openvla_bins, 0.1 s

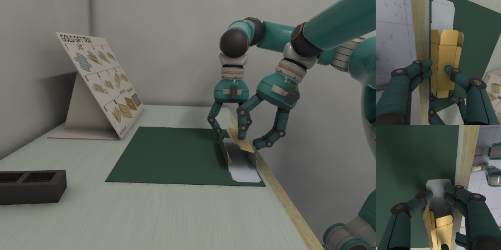R 108 26 770, -3 98 20, 100 3 2, 21, tips 0 -20 145, 12 19 146, -12 19 146. L 141 28 644, -46 86 22, -89 -44 -12, 23, tips 0 21 146, 12 -20 147, -12 -19 147. Base. Camera 234, 3 -97 -25

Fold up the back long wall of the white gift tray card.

128 128 128 128 128 128 55 128 128 128 128 128 128 128 129 128 127 131 129 127 131 116 46 128 128 128 128 128 128 128 128 128 128 128 128
